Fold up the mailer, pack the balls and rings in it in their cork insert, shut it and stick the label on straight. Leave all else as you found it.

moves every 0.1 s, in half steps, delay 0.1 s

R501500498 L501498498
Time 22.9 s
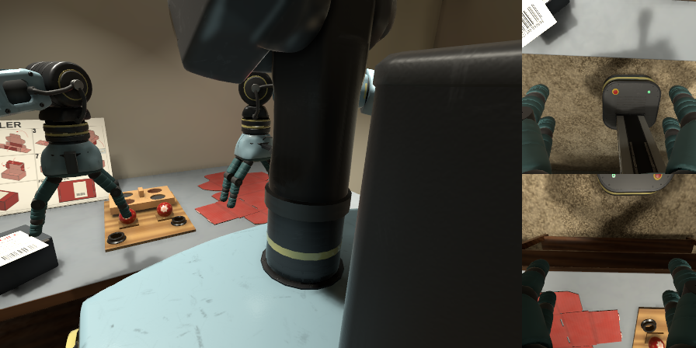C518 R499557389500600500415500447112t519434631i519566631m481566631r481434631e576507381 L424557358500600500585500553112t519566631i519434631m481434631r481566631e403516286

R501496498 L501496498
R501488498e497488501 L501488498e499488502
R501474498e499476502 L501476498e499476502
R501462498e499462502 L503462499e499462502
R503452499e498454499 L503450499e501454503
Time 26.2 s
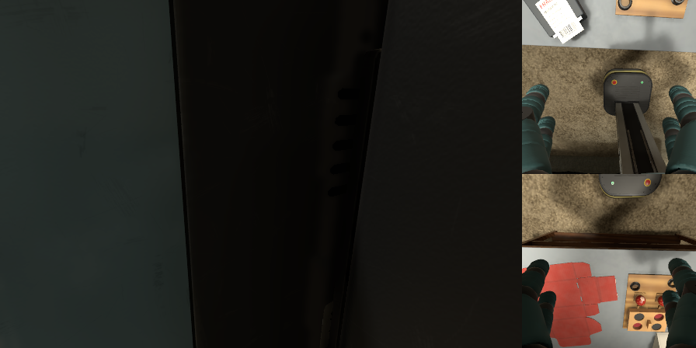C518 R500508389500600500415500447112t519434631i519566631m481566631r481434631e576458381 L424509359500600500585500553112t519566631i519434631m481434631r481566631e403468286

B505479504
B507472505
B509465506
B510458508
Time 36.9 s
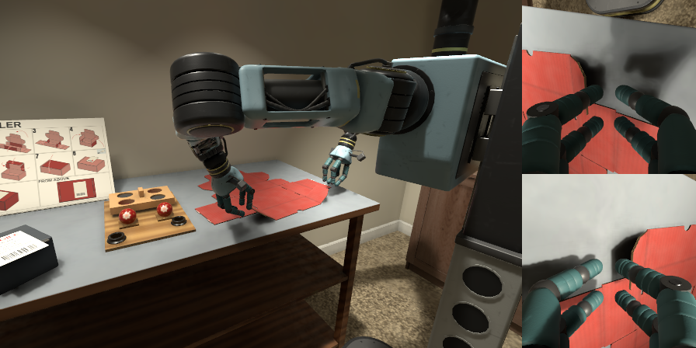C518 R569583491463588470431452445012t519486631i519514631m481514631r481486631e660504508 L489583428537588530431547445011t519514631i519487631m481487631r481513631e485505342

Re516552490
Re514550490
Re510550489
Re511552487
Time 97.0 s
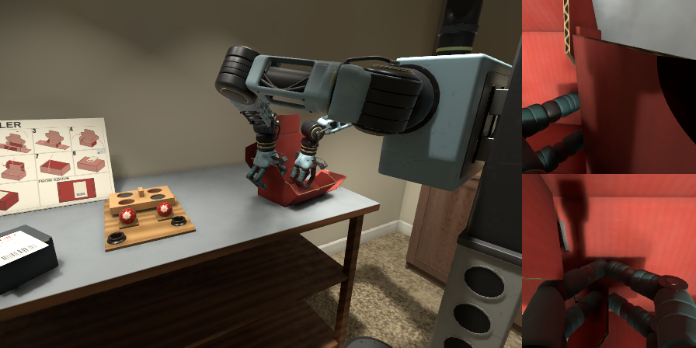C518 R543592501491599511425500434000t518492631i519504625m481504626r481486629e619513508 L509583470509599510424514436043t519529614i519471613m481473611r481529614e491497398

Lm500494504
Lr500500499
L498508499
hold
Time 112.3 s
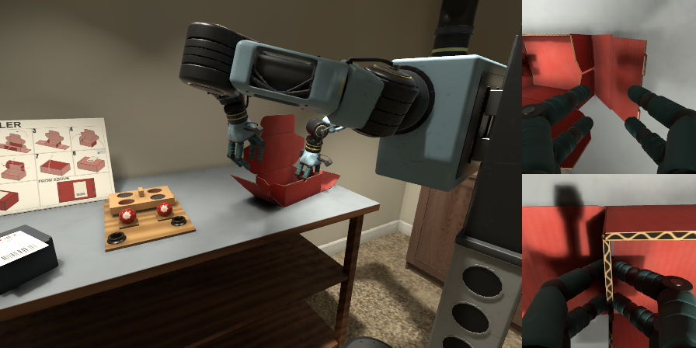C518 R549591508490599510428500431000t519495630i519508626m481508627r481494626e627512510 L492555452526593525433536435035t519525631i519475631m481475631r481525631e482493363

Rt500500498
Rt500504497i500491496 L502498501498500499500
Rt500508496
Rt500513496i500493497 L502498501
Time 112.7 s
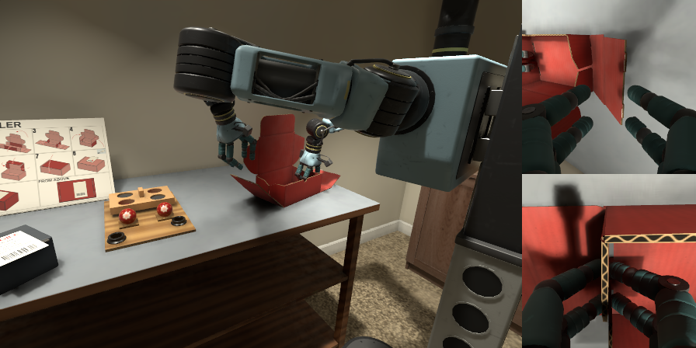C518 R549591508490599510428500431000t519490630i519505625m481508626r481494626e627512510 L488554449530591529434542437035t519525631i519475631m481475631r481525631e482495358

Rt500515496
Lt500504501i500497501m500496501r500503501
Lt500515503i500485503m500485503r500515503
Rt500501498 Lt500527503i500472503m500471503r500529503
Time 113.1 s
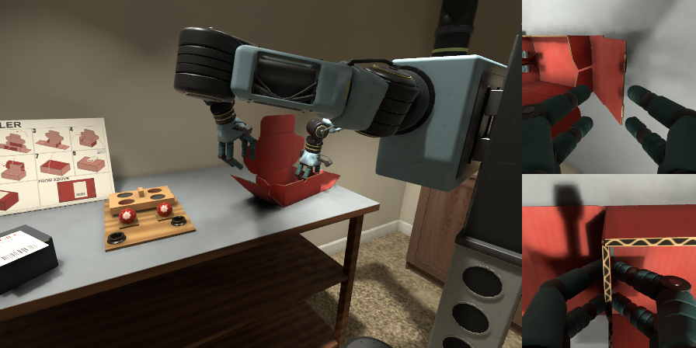C518 R549591508490599510428500431000t518494631i519508626m481508626r481494626e627512510 L488554449530591529434541437036t519526631i519474631m481475631r481526631e482494358

Rt500501497 Lt500534500i500468500m500468500r500535500
Rt500502496 Li500470497m500470497r500529497
Rt500505495 Lt500516497i500481497r500518497
Rt500509495i500493497 Lt500507498
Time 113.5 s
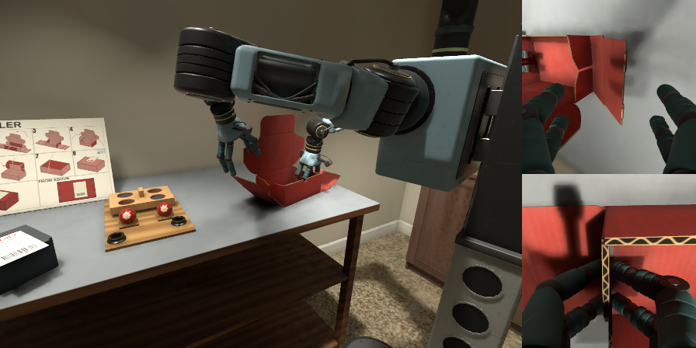C518 R549591508490599510428500431000t518491630i519506626m481508626r481494626e627512510 L488554449530591529434541437099t519559633i519444633m481444633r481557633e482494358

Rt501513496 Li500496499
L500500500t500499500i500501500m500502500r500498500
L484514484503500499500t500488500i500512500m500512500r500488500e501502485
L460532462506498496500
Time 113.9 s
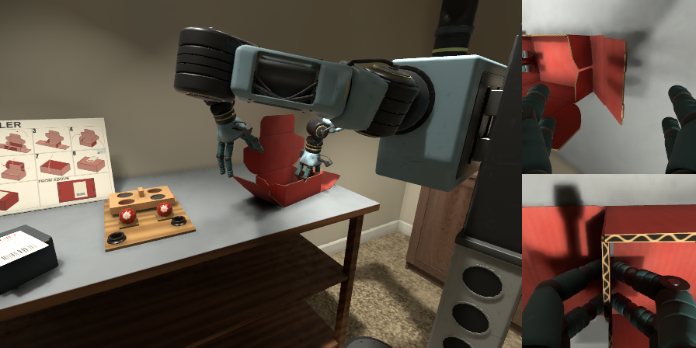C518 R549591508490599510428500431000t519493630i519507626m481508626r481494626e627512510 L488554449530591529434541437112t519565631i519434631m481435631r481565631e482494358

L444554446509498490500t500489499i500510499m500511499r500489499
L443574443510500489500t500490499i500510499m500511499r500490499
L459586459510500489500t500489497i500510500m500511498r500489499
L480594479510500489500t500491497i500512495m500511495r500489495
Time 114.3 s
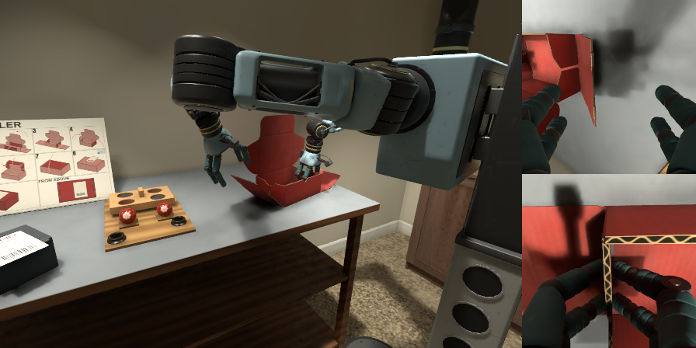C518 R549591508490599510428500430000t519494630i519508626m481508626r481494626e626512510 L480562441534588533437548439088t519551631i519447631m481448631r481552631e483499351

L507590504512500489500t500494495i500505500m500506497r500494499
L527580526514500488500i500505495m500504496r500496496
L545560542515500486500t500497499i500504502m500505500r500495500
L553540549515498486500t500500499i500501500m500501499r500499498
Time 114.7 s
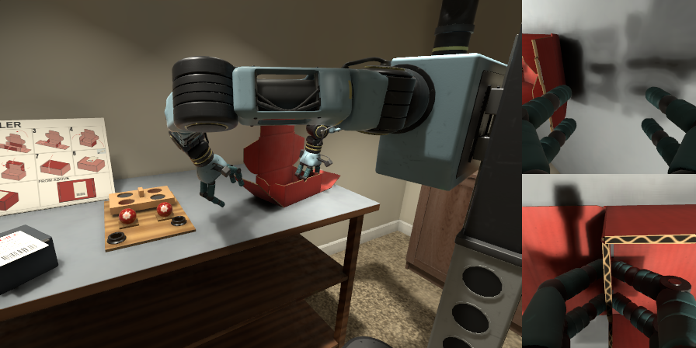C518 R549591508490599510428500431000t519494630i519508626m481508626r481494626e626512510 L479578440541582539441557443069t519541626i519456629m481458627r481542629e482506352

L560512555515498486500i500501497m500500499r500500498
L561484558513498487500
L565466564515500486500
L571462567516500482500e497500535
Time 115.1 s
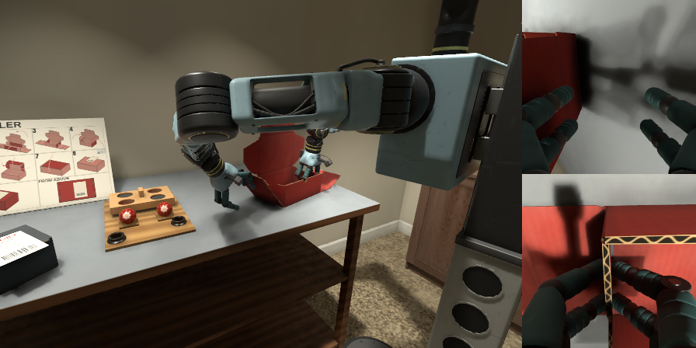C518 R549591508490599510428500431000t519494630i519508626m481508626r481494626e626512510 L489582450548574547447567448066t519541625i519459627m481460626r481541626e482510357

L581470575516500484500e498506546
L587482581513500487500
L587498581506500496500m500499500
L582510577497500503500
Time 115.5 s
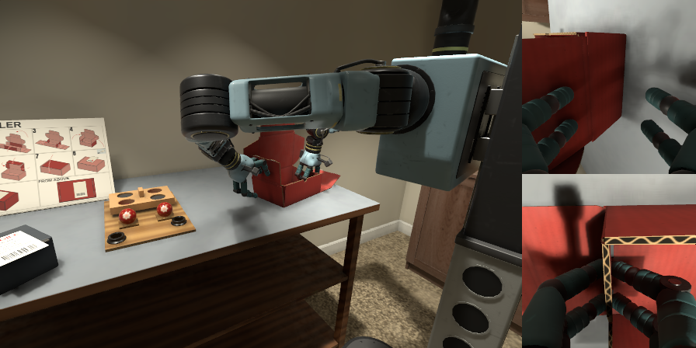C518 R549591508490599510428500431000t519494630i519508626m481508626r481494626e626512510 L502576463555565553453576454066t519541625i519460625m481460626r481541626e481511364

L560514555496500507500
L534510530496500505500m500497501
hold
hold
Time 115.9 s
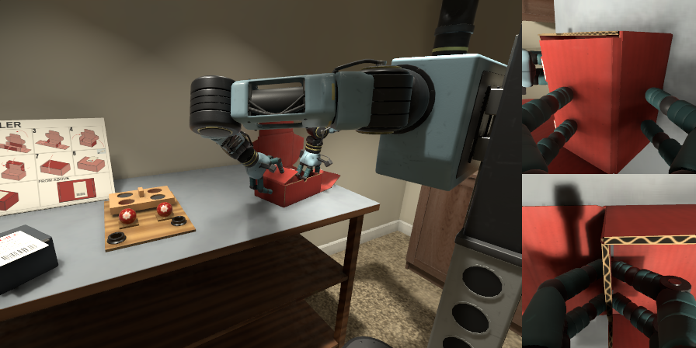C518 R549591508490599510428500431000t519494630i519508626m481508626r481494626e626512510 L513578474554567552452575454066t519541625i519459625m481459626r481541626e482510375

Lm500499500
Li500500501
L503502503497500503500t500496495i500500501r500494492
L506506506488500511500t500494492i500501500m500501500
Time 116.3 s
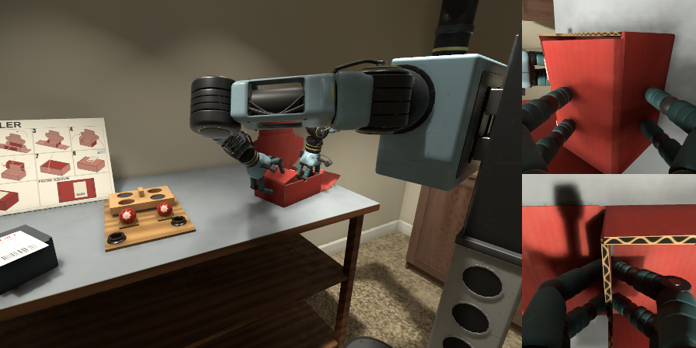C518 R549591508490599510428500431000t519494630i519508626m481508626r481494626e627512510 L514578474553567552452574453067t519541625i519459625m481458626r481541626e482510375

L510512509478500522500t500494492r500494492
L511516510471500531500t500494494r500494494
L510520509468500534500t500500501i500504500m500505500r500499501
L506520506468500534500t500499502i500508499m500510499r500496501
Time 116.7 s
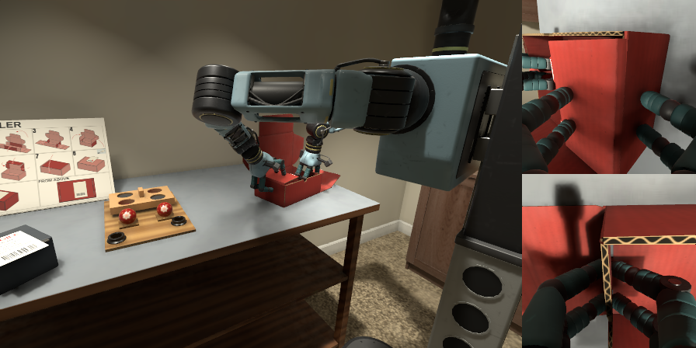C518 R549591508490599511428500431000t519494630i519508626m481508626r481494626e627512510 L515580475546577544445564446059t519534617i519459625m481458626r481534618e483504382

L504520506468500534500i500508499
L504518506468500534500t500496498i500507496m500508496r500494498
L503518503467500536500i500504497m500504497
L503520503467500536500
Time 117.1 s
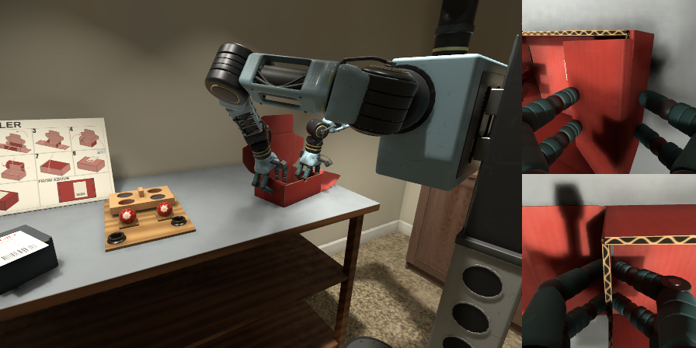C518 R549591508490599511428500431000t519494630i519508626m481508626r481494626e626512510 L515584475530591528435541436051t519533619i519466624m481466625r481532618e489495395

L503522503468500534500i500500499m500500499
L503524503468500534500
L501524503470500532500t500499500i500501500m500501500e551512563
L502518501480500523500t500497499i500503498m500503498r500495498
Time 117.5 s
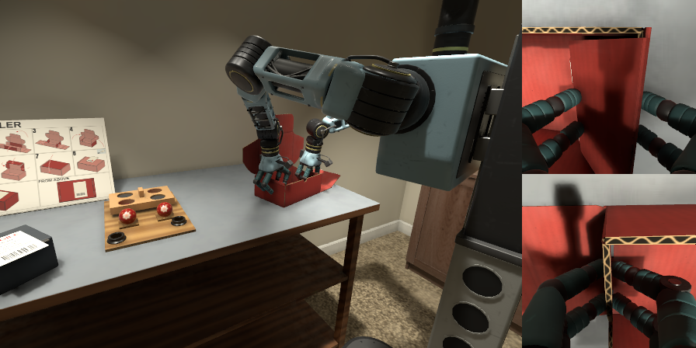C518 R549591508490599510428500431000t519494630i519508626m481508626r481494626e626512510 L515588475510599509429513431048t519531617i519468622m481467622r481530617e499490408

Lt500496498i500504497m500504497r500493497
Lt500496498i500505498m500505498r500492497
Lt500495497i500505497m500505497r500492496
Lt500495497i500506497m500506497r500491496
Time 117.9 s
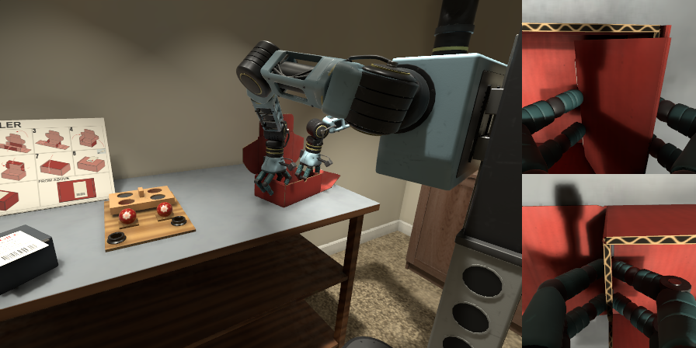C518 R549591508490599510428500431000t519494630i519508627m481508626r481494626e626512510 L514590475500600500428500430043t519529615i519470620m481470620r481529615e503492412

Lt500494497i500506497m500506497r500490495
L502500501503500497500t500494497i500506497m500506497r500489495
L497502497509500490500t500493496i500506497m500506497r500489494
L494508494516500484500t500493495i500506496m500506496r500489493
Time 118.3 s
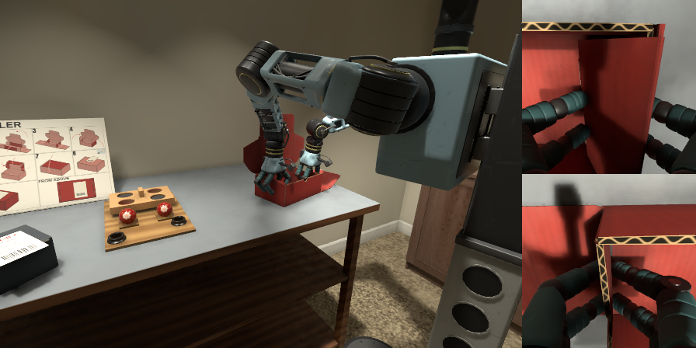C518 R549591508490599510428500431000t519494630i519508626m481508626r481494626e627512510 L514590474500600500429500430035t519526613i519475617m481474618r481525613e502492412

L494516492519500481500i500506495m500507495r500489492
L496522492516502484500t500492493i500511489m500511489r500488490
L497526495509502490500t500495495i500508491m500509490r500491492
L499524497t500495497i500505493m500505493r500494497
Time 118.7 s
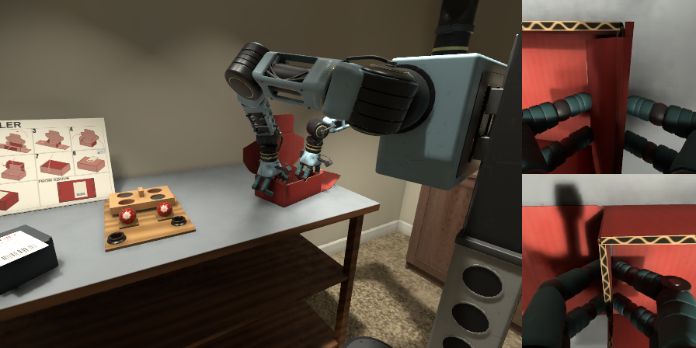C518 R549591508490599510428500431000t519494630i519508627m481508626r481494626e627512510 L513592473510599510429515431023t519519608i519479613m481479613r481517607e496494406

L501518498501500498500t500498499i500501497m500501497r500498501
Lt500499499i500499499m500499499r500500502
Lt500501500i500498501m500498500r500501503
Lt500501501r500502503
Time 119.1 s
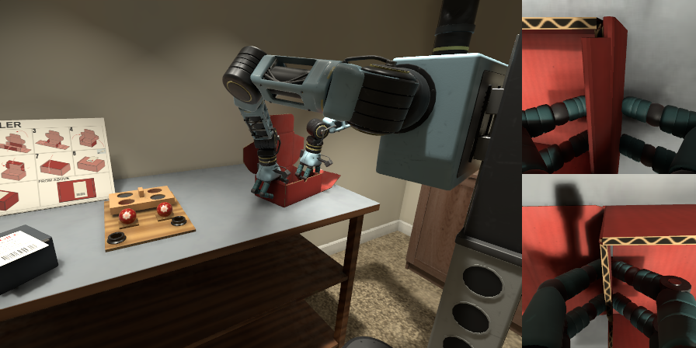C518 R549591508490599510428500431000t519494630i519508627m481508626r481494626e626512510 L513594473512598512430517431020t519516607i519480608m481480608r481515604e495496405

Lt500502501i500499501m500498500r500502503
Lt500501500m500500501r500500501
L499502497496500505500t500497498i500506498m500505498r500494498
L497504497491500508500t500493496i500513492m500514492r500489494e509504511
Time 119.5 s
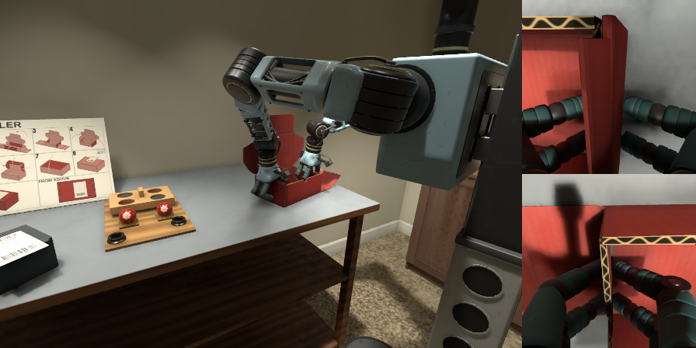C518 R549591508490599510428500431000t519494630i519508627m481508626r481494626e627512510 L513595473512598512430517431024t519518607i519478609m481478609r481517607e495496405

L494504494487500513500t500491494i500517488m500517488r500486491
L494502492485500514500m500515489e513506517
L492500491484502516500t500494496i500511492m500511492r500490494e513508517
L492498491484500516500t500496496m500509493e511508512
